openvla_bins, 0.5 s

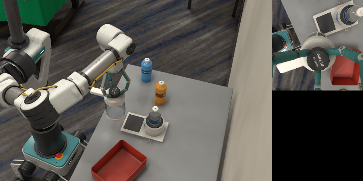R -92 6 1410, 0 68 73, 36 68 -63, 40, tips 0 -25 198, 23 13 199, -23 14 198. Camera 1324, 1 -67 -74

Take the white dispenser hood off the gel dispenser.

103 196 156 126 129 127 37 128 128 128 127 128 127 128 128 127
